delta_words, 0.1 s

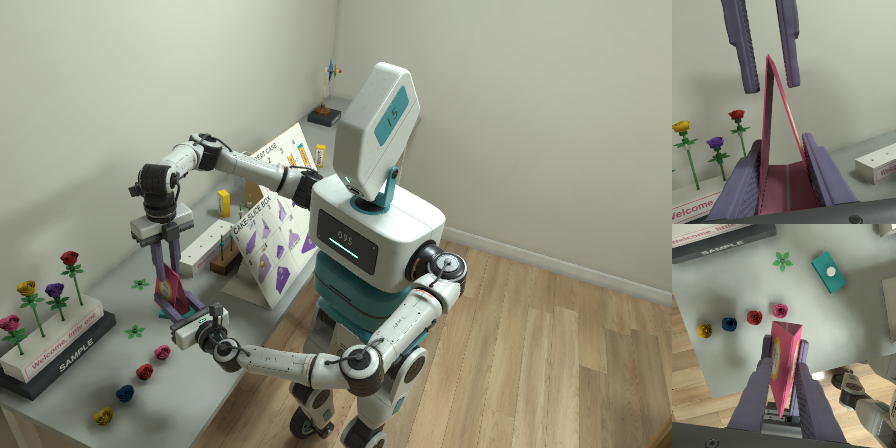R -324 832 934, 0 100 0, 71 0 71, 27. L -333 911 943, -71 0 71, 71 0 71, 44. Base. Camera 1175, 6 57 82, 100 -10 0

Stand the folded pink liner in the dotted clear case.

R right 0 tipaway 0 close 18 L right 0 open 20 B500500500
